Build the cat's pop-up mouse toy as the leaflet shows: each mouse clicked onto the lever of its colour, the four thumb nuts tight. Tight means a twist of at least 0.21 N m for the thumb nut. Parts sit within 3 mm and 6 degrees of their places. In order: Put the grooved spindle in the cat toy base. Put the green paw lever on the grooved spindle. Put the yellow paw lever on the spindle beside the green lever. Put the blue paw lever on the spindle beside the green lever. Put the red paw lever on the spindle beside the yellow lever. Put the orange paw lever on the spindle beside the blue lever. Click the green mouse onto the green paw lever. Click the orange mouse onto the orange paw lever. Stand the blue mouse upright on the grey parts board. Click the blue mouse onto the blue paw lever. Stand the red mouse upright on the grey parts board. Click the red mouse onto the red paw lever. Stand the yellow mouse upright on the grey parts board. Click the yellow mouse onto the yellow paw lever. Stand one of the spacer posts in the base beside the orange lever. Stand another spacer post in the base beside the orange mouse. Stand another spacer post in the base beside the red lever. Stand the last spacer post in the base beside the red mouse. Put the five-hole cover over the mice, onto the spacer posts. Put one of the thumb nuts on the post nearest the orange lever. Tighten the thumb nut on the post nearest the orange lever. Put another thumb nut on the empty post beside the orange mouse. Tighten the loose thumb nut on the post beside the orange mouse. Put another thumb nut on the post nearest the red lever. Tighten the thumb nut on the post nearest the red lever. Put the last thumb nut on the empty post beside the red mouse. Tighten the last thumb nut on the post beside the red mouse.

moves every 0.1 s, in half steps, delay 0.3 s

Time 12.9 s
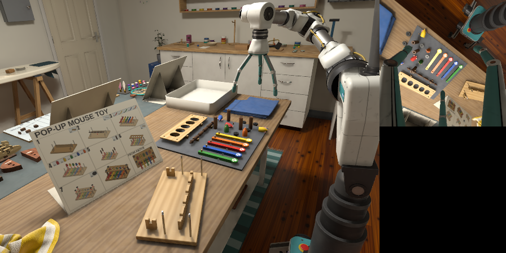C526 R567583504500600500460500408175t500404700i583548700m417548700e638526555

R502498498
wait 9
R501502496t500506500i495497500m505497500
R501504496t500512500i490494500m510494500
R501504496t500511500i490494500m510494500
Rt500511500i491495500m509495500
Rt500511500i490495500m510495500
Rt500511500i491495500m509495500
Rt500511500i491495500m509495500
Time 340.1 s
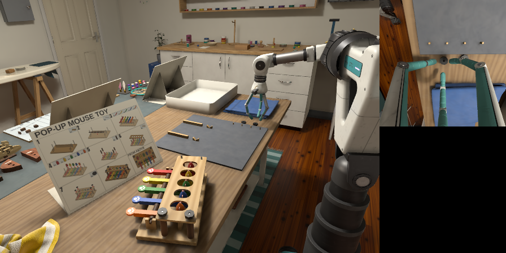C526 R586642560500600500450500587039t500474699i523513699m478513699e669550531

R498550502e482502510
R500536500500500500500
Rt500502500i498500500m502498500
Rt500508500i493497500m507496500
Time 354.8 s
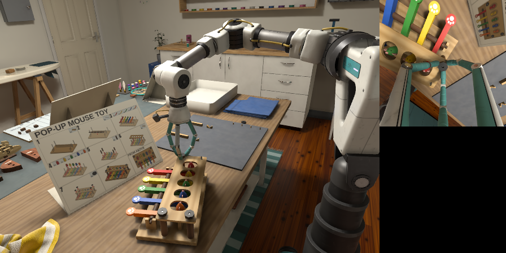C526 R487627448500600500525500597021t500484699i515509699m486510699e545528510

R502498498500656500500
R504498498502656500500
R504498498502656500500
R504498498502656500500
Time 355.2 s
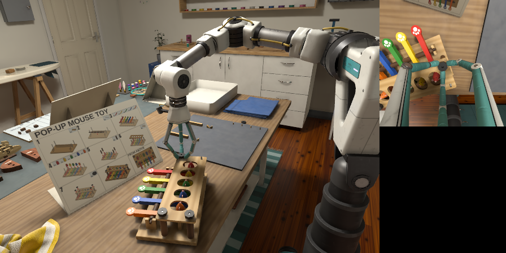C526 R487628448500600500591500541021t500483699i514509699m485509699e545526509

R502498498500656502500i486492495m515490495e498484496
R502498498500656502500
R502498498500656500500
R502498498500656500500
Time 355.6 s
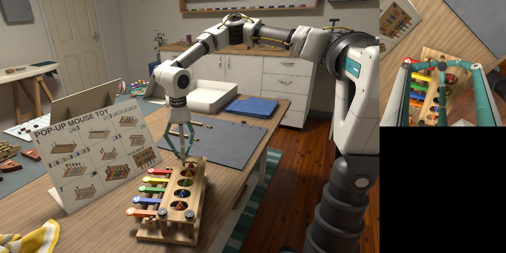C526 R487628448500600501584500446021t500483699i514509699m484508699e544522508

R502498498500656500500e498480490
R504498498500656500500
R504498498500648500500t500510496i490493496m511491495
R502498498500606500500t500503499i497497499m504497499
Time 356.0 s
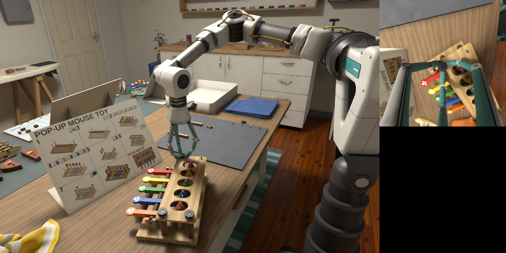C526 R487628448500600500522500402021t500483699i514509699m484509699e544520507

Rt500499500i501500500m499500500
R502498498500522500500t500498500m499500500
R502498498500500500500t500498500i501501500m499500500
R502496498500454500500t500498500i502501500m498500500
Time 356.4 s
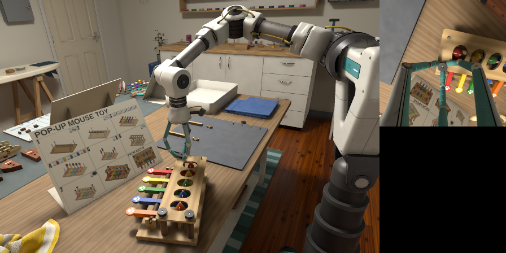C526 R487628448500600500450500414023t500483699i515510699m484510699e544516505

R502496498500404500500t500495501i504502500m496501500
R502494498500366500500i504502500
R500496498500350500500
R500496498500346500500t500498500e502520510
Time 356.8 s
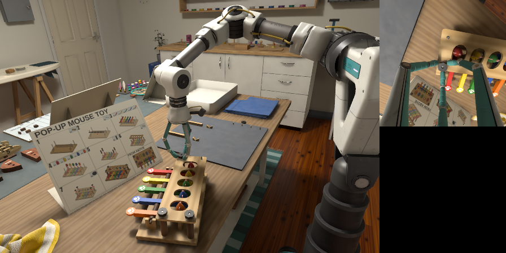C526 R487627448501600500457500410028t500480699i517511699m481511700e544516505

R500496498500346500500t500499500i501500501
R500496498500344500500
R500496498500344500500i501500500
R502498498500344500500e502518508
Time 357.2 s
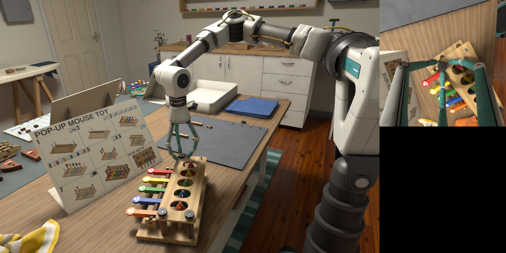C526 R487627448501600500538500408036t500476700i520512699m478512700e544520507

R502498498500344500500
R502498496500344500500
R502498496500344500500
R502498498500344500500e504514508
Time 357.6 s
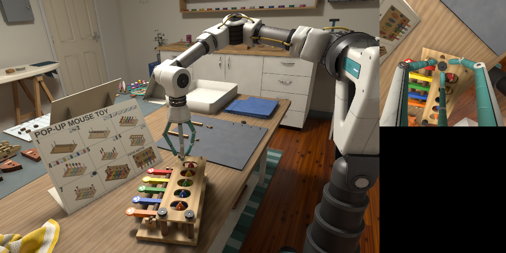C526 R487627448501600500596500471036t500476700i521512699m478512700e545523508

R502498498500344500500
R502498498500344500500
R502498498500344500500
R500498498500344500500e502516506
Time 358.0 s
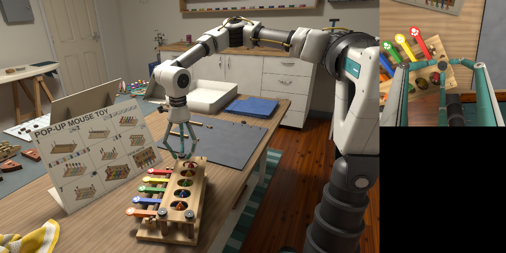C526 R487627448500600500583499556036t500476700i521512699m478512700e545525509

R502498498500344500500
R502496498500342500500
R502496498500342500500e502510504
R502498498500344500500
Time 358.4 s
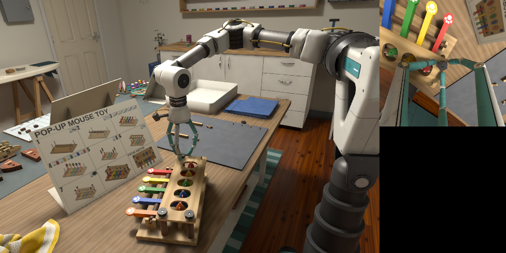C526 R487627448500600500508499600036t500476700i521512699m478512700e545528510

R502498496500344498500
R502500496500344498500
R500500498500344500500e500512502
R500500498500344500500
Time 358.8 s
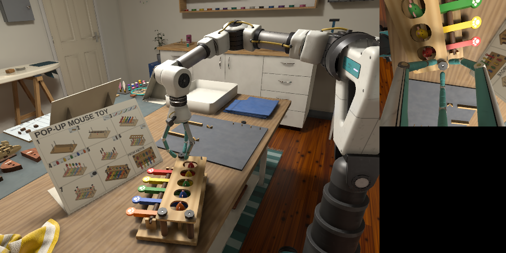C526 R487627448500600500427500569036t500476700i521513699m478512700e545529511

R500500498500352500500t500503500i498499500m503499500
R502500498500392500500t500505500i496498500m505498500
R502498498500440500500t500505500i496498500m505498500
Rt500505500i496498500m505497500
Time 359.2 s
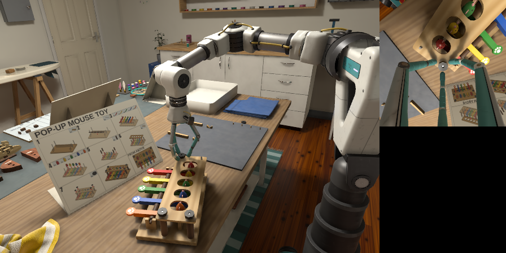C526 R487627448500600500401500487036t500476700i521512699m478512700e546531511

Rt500504500i496498500m504498500
R502498498t500501500i496498500m501499500
Rt500505498i495496498m507496497
Rt500510496i489493495m514492494
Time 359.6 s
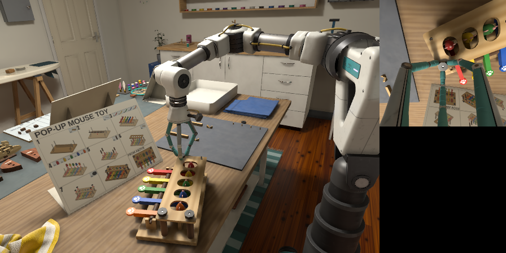C526 R487627448500600500412500452025t500482700i517510699m484510700e546532511

hold
Ri489494496
hold
R502496498502528500500
R502496496502574500500e498490496
R502498496500618500500
R502498496500642502500t500508498i488496497m511491496
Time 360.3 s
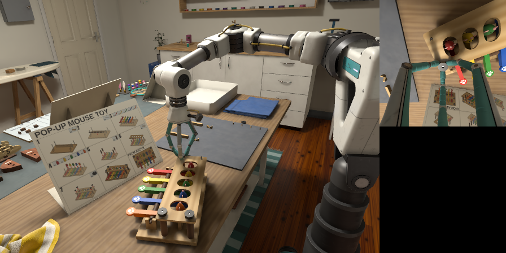C526 R487627448500600500412500452022t500483699i515509699m485509699e546532511

R500498496500652502500
R500498496500654502500t500510498i486495496m513489495e500490498
R500498496500656502500t500511497i484494495m515489494
R500498498500656502500t500513496i483493494m517488493
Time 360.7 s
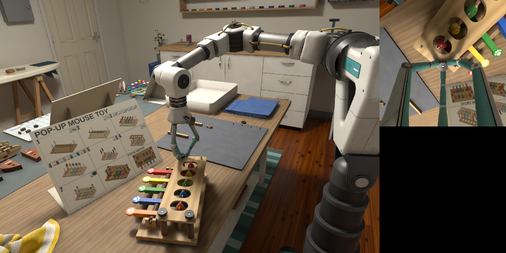C526 R487628448500600500400500504022t500484699i516508699m485510699e545531511

R500498498500656500500
R500498498500656500500e500490498
R500498498500658500500i483494494
R500498498500658502500
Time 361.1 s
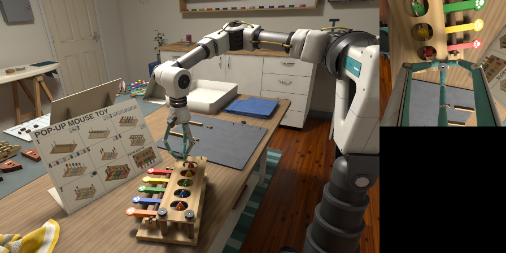C526 R487628448500600501440499580021t500484699i515508699m485509699e545529510

R502498500500656502500
R502498500500656502500e500486498
R502498500500656500500
R502498498500656500500
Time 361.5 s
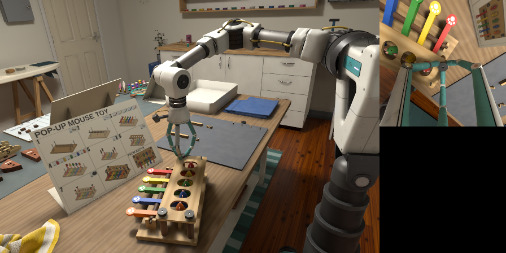C526 R487628448500600500524500597021t500484699i515509699m485509699e545528509

R502498498500656500500
R502498498500656502500
R502498498500658502500e500484496
R502498498500658500500
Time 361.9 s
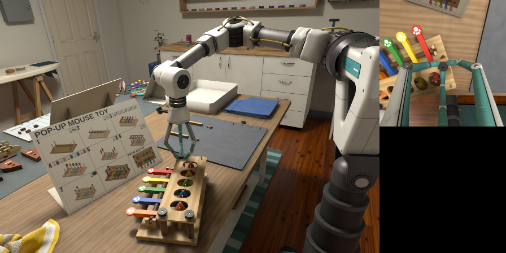C526 R487628448500600500591500542021t500484699i515509699m485509699e545525509

R502498498500656500500
R502498498500656500500
R502498498500656500500
R502498498500656500500e498480490
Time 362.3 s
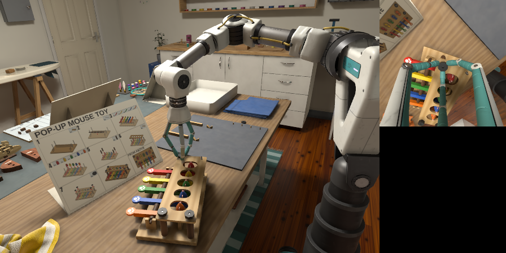C526 R487628448500600500590501456021t500484699i515509699m485509699e544523508

R502498496500656500500
R502498496500656500500
R502498496500630502500t500506498i491497497m509494497
R502498498500582500500t500501500i500501500m500501500
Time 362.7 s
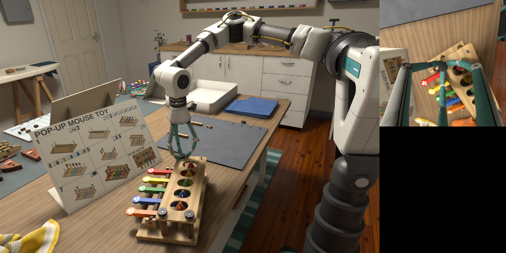C526 R487628448500600500522500403021t500484699i515509699m485509699e544520507

Rt500499500i501501500m499500500
R502498498500514500500t500499500i501501500m499500500
R502498498500478500500t500498500i501501500m498500500
R502496498500428500500t500498500i502502500m498501500
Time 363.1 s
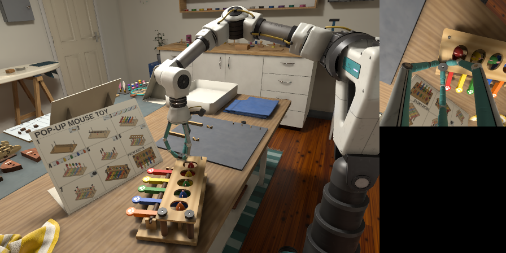C526 R487628448500600500450500413023t500483699i516509699m484510700e544517505

R500496498500384500500t500495500i504503500m496502500
R500494498500358500500t500495500i503502500
R500496498502348500500e502516510
R502496496502344500500i501500500
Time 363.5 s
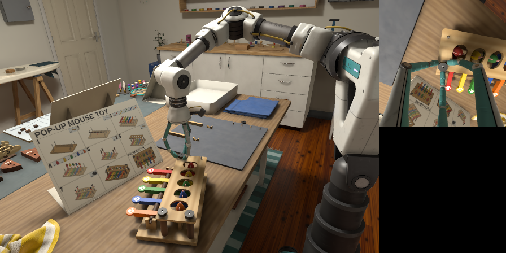C526 R487628448500600500457500410028t500481699i518510699m482510700e544517505

R502496496502344500500
R502496496500344500500
R500498498500344500500
R502498498500344500500e504518510
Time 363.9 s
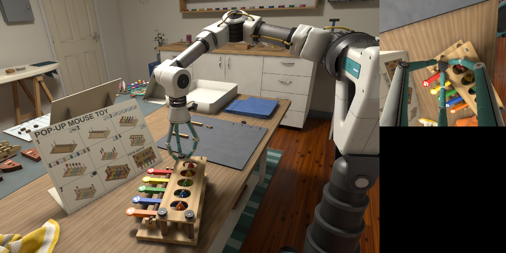C526 R487627448500600501538501407036t500476699i521512699m479512700e544520507

R502498498500344500500
R502498498500344500500
R502498498502344500500
R500498498502344500500e500516504
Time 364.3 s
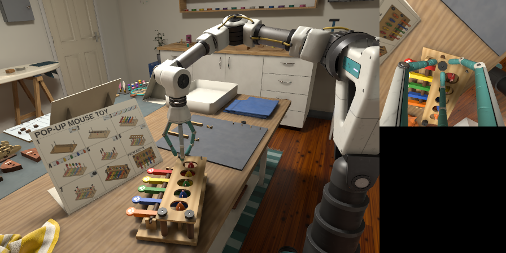C526 R487627448500600500596500471036t500476699i521512699m479512700e545524508

R500498498502344500500
R502498498500344498500
R502496498500344498500e502510504
R502498498500344498500
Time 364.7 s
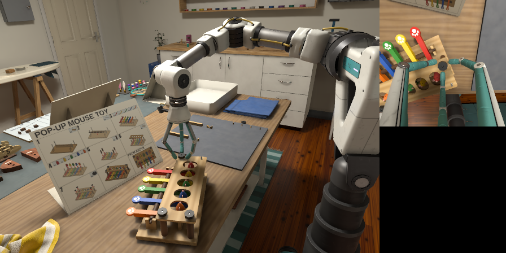C526 R487627448500600501576500565036t500476699i521512699m479512700e545527509

R502498496500344500500
R502498496500344500500
R502498500500344500500
R502498500500344500500e502510504
